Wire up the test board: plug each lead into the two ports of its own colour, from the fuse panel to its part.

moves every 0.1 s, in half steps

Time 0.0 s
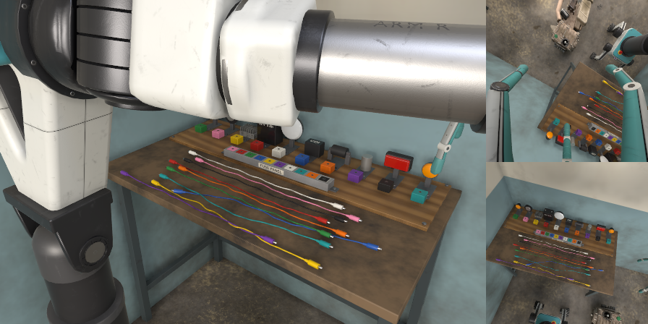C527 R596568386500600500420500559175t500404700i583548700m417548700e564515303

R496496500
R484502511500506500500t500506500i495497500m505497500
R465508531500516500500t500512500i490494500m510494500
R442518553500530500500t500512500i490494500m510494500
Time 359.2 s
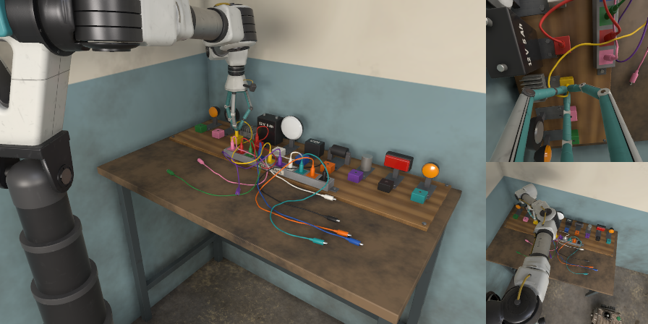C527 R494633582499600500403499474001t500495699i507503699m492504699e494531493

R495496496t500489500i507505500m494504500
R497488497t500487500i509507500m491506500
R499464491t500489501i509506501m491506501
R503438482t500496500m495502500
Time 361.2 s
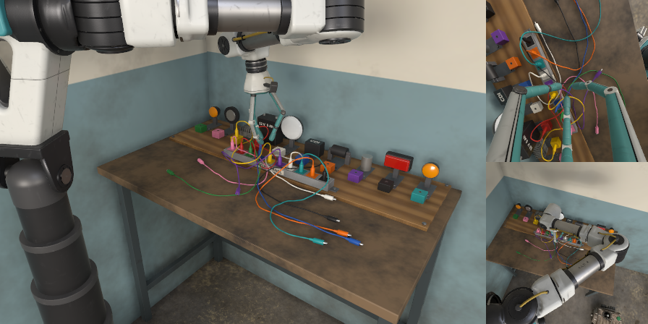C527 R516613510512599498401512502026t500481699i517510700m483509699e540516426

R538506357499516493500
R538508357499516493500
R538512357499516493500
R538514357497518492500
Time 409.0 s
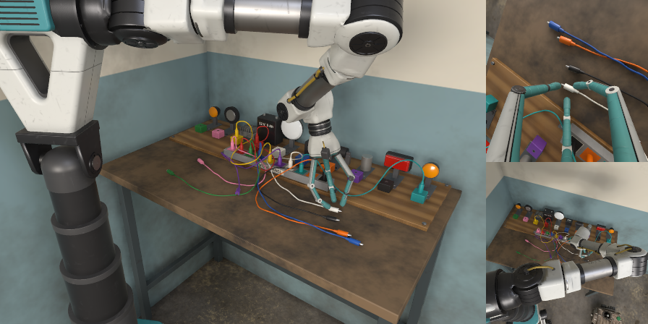C527 R563644470523596483423529556029t500479699i518510699m482510699e549516411

R486470507t500503499i496498499m504498499
R483472510t500507498i491494497m509495497
R479476513t500502500i498499500m502499500
R476478516t500505499i494496498m506496498
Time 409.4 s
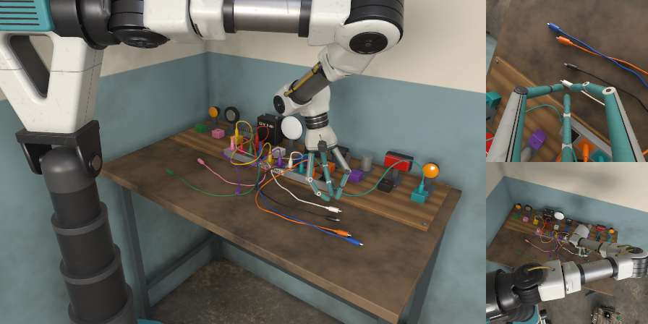C527 R561640471524596483423529556017t500484698i512507698m487507698e549516410

R473482517t500496501i505503502m495503502
R474486515t500496501
R480490511
hold
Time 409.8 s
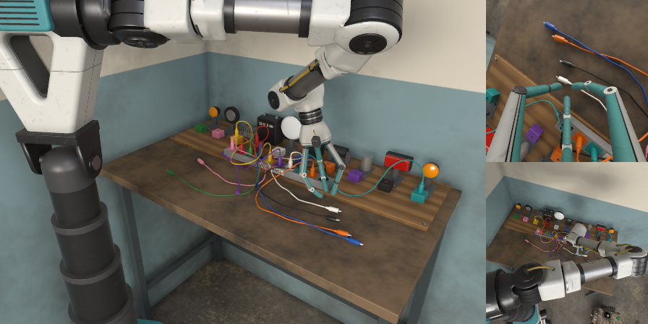C527 R557638474524596483423529556025t500481699i516509699m483510699e549516411

hold
hold
hold
hold
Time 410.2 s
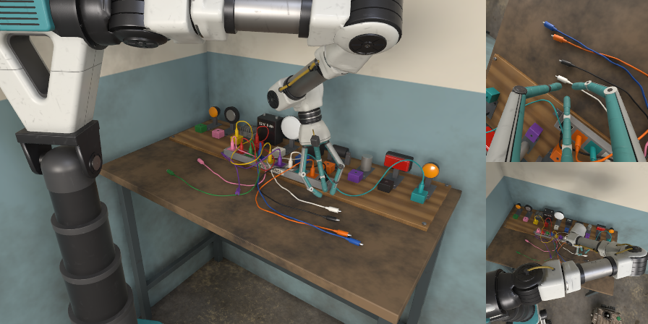C527 R557638474523596483423529556025t500481699i516509699m483510699e549516411

hold
hold
R498474488
R501450477
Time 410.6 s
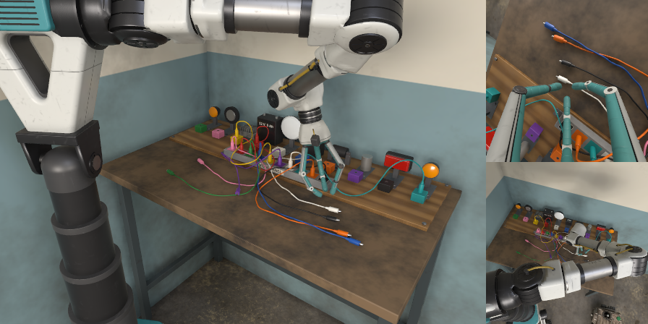C527 R557637474523596483423529556026t500481699i516509699m483510699e549516411

R503434447
R505432417
R508446390e462456386
R510464376
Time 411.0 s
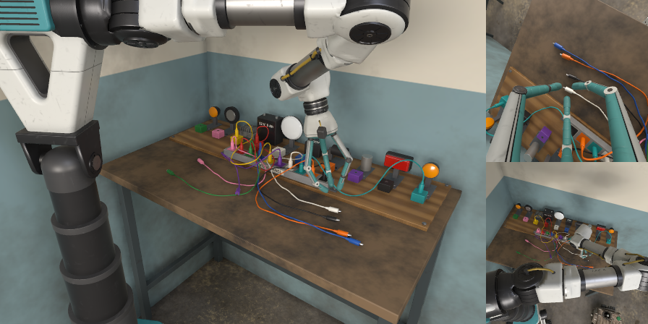C527 R559627461524596483423529556026t500481699i516509699m483510699e546510398

R511490374
R509512382
R507536403
R505550428e489492480
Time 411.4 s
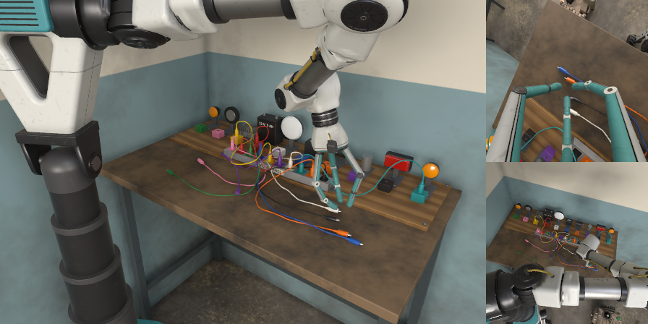C527 R560628445524596483423529556026t500481699i516509699m483510699e540503384

R502556455e502508501
R501552477
R498536490
R499520497
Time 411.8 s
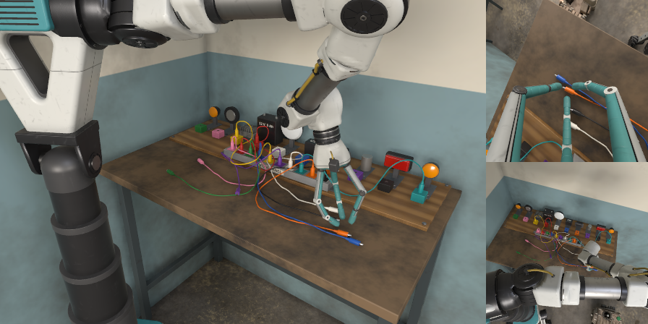C527 R561637439523596483423529557026t500481699i516509699m483510699e540504384

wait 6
R497498501
hold
hold
R508508492
